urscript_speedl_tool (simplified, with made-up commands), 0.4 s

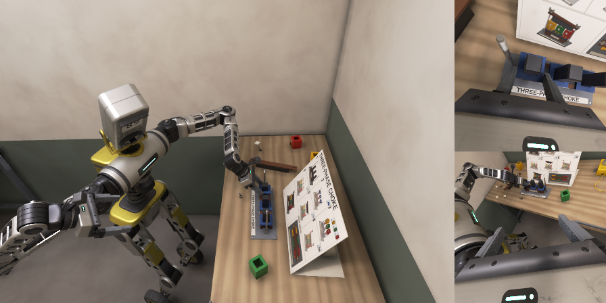R -362 593 478, 66 58 48, 51 13 -85, 110. L 82 906 836, 58 81 -5, -8 0 -100, 53. Base. Camera 988, -5 63 78, 100 8 0

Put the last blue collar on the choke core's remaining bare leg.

right: speedl(in_tool([0.000, 0.000, 0.000, 0.00, 0.00, 0.00]), a=5)
right: rq_move(0)
left: speedl(in_tool([-0.035, 0.001, 0.048, 0.00, 0.00, 0.00]), a=5)
left: rq_move(155)
set_base([0.000, 0.000, 0.000])
